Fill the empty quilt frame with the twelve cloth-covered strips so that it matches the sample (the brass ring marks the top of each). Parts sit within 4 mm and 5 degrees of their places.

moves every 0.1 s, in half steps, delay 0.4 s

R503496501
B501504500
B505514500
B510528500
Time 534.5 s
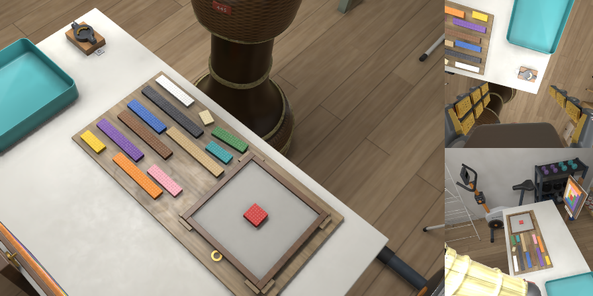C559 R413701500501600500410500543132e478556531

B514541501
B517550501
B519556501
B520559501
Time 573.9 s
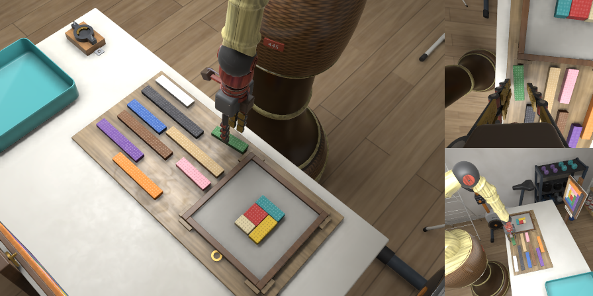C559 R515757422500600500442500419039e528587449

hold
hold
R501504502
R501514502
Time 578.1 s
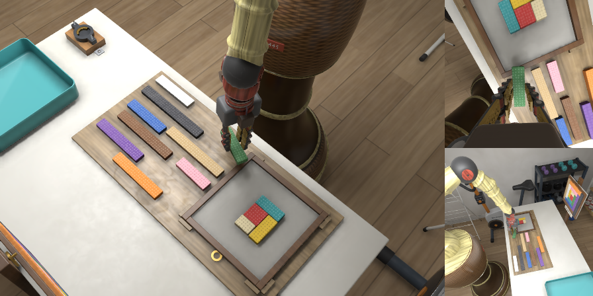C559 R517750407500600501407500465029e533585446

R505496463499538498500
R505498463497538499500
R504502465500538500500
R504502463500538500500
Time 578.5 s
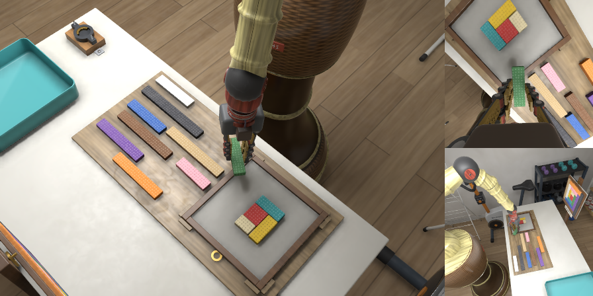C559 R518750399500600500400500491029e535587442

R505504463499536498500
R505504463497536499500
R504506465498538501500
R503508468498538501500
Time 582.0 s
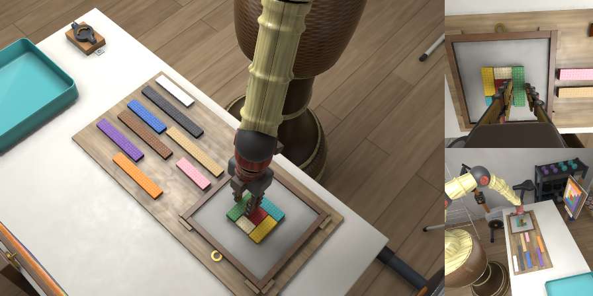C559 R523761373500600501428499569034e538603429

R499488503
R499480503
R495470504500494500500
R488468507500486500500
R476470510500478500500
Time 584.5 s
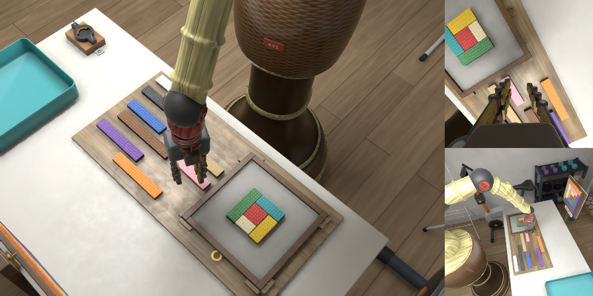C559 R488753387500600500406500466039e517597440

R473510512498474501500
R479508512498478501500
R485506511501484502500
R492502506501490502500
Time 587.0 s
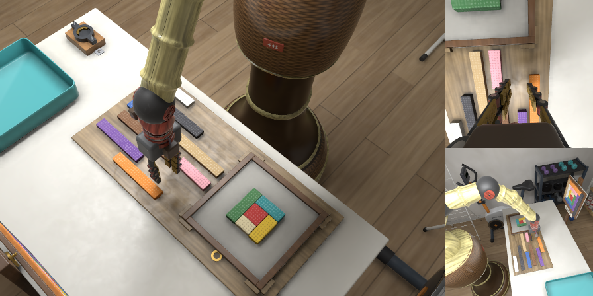C559 R474758392500600500431500428039e508602443

R501490502
R503482503
R511470504
R522462506
R544468507
R563482509500502500500
R568500510500504500500
R558514507
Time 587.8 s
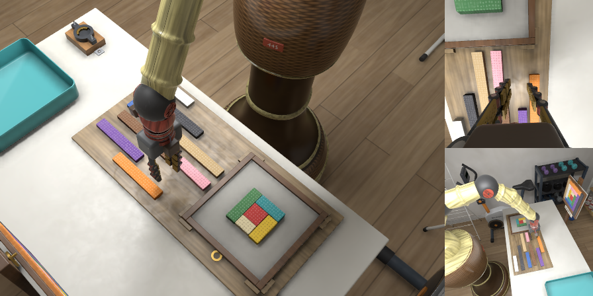C559 R475754392500600500430500428039e511598444

R542524506500502500500
R528524505
R515516504
R509510505
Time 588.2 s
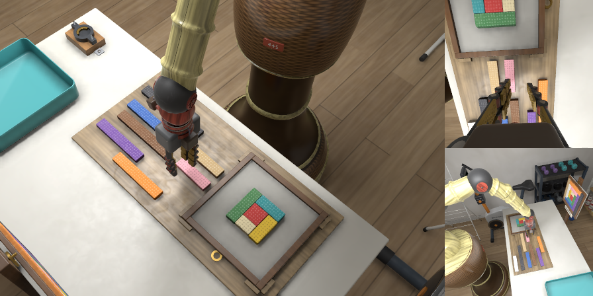C559 R487752394500600500429500429039e517594443

hold
hold
hold
hold
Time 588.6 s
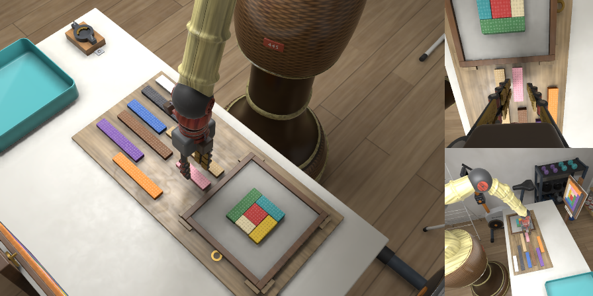C559 R492757394500600500429500430039e519597441

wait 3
R496502506500502500500
R491508510
R491520510
R494530507
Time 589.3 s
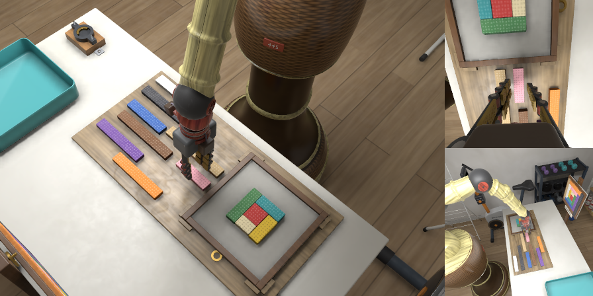C559 R493757394500600500429500430039e519597441

R500530504
R501518502
R501504502
hold
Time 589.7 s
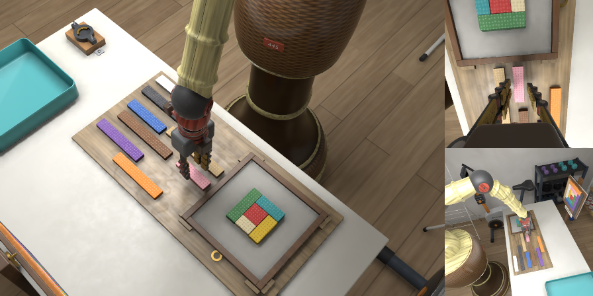C559 R491760396500600500428500430039e517600441

hold
R499498503500500500484
hold
hold
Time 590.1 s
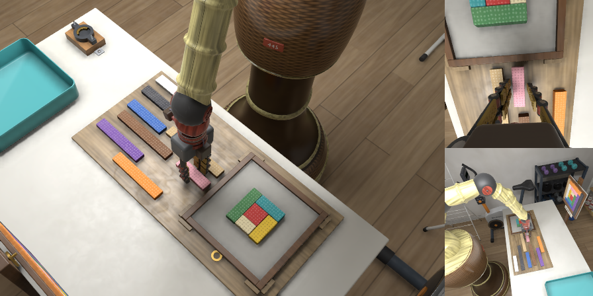C559 R491764396500600500428500430039e517602440

hold
hold
R501496502
hold
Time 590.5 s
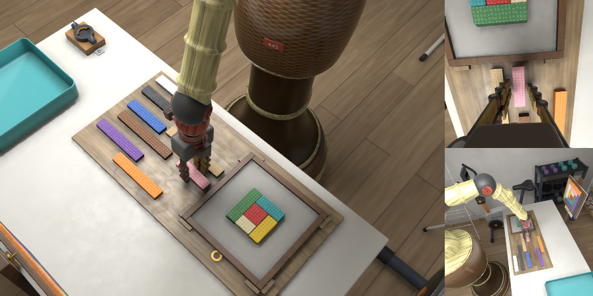C559 R491765396500600500428500430039e516603440

hold
R501496502500500500492
hold
hold
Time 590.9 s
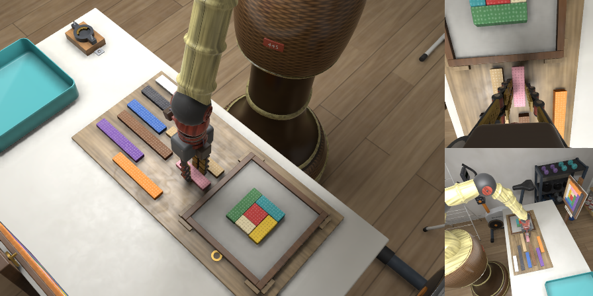C559 R491764396500600500428500430029e516602440

R499488503
R501476502
R503456497
R510442487
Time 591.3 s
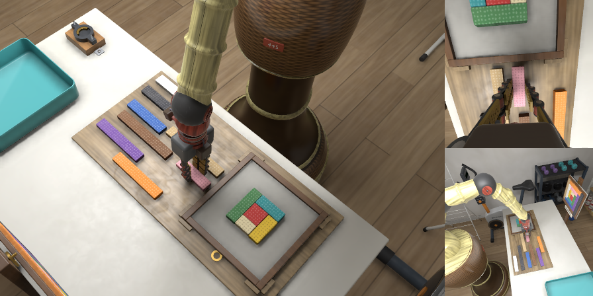C559 R491764396500600500428500430029e517602440

R526442460500498500500
R545454434
R556468414502498499500
R559482406499498498500
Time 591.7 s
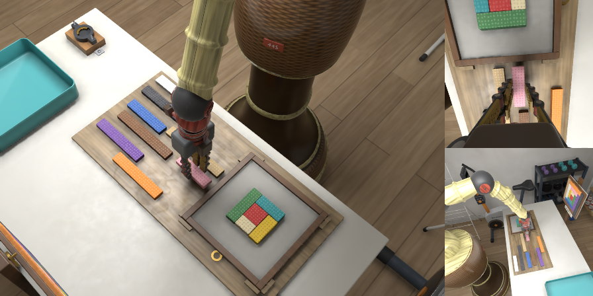C559 R492757394499600500428499430029e519597442

R560494408499498498500
R558502413
R550510421497498499500
R542516436
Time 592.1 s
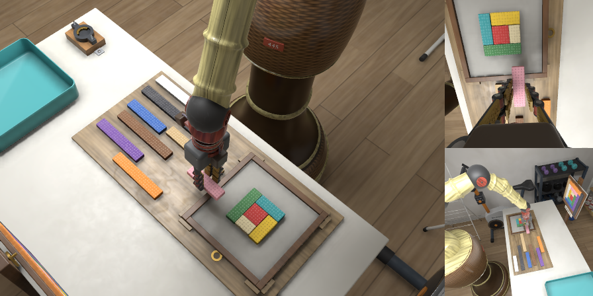C559 R503750378499600501429500429029e527596436

R533518451
R523516464
R515512476
R509506485
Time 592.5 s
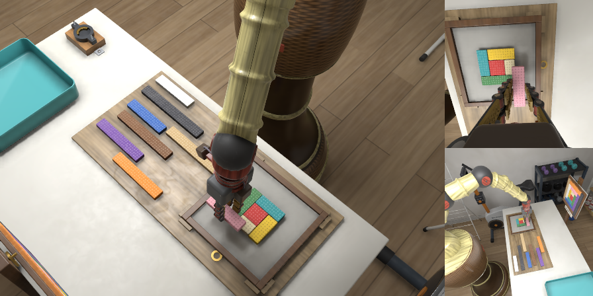C559 R514753360500600501430500428029e534604428

hold
R501498502498498501500
hold
R499496503
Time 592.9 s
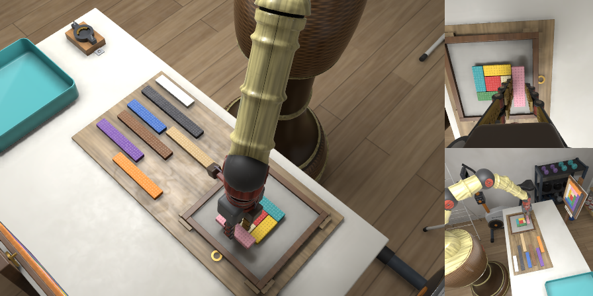C559 R517756354500600501430500428029e536610424

hold
hold
hold
R497496503
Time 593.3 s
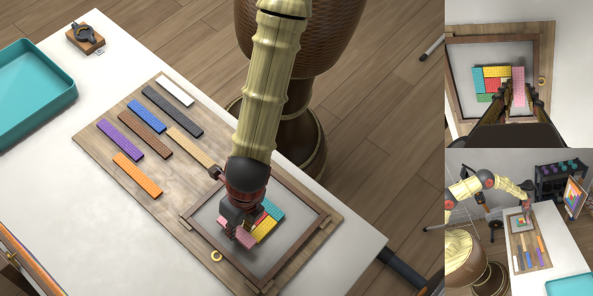C559 R518756354500600500431500428029e537610424

hold
hold
hold
hold
hold
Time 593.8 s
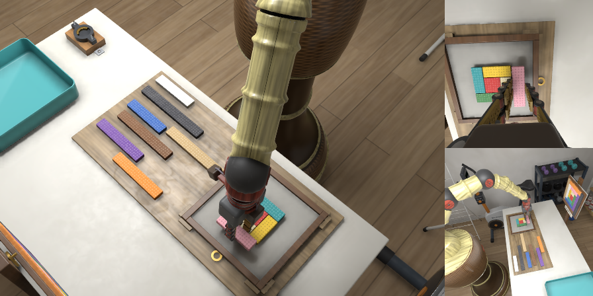C559 R517756354500600500431500428029e537610424

hold
R499502503
R499510503
R499514503
R500514504
R502510505
R506504508
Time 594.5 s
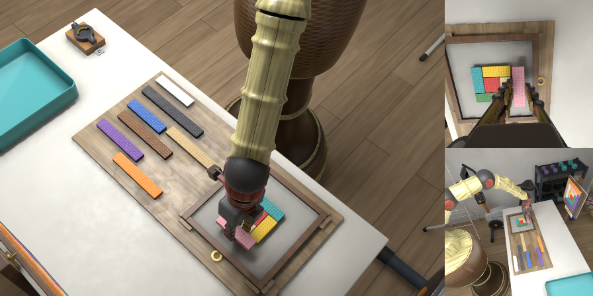C559 R517758354500600500431500428029e536611424

R506498508
R503498507
hold
R499500503500502500510
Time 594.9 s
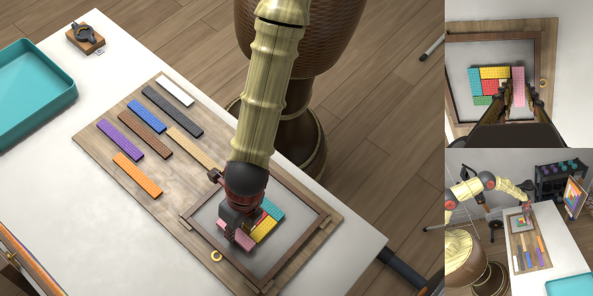C559 R518761354500600500431500428029e537612423

hold
hold
hold
hold
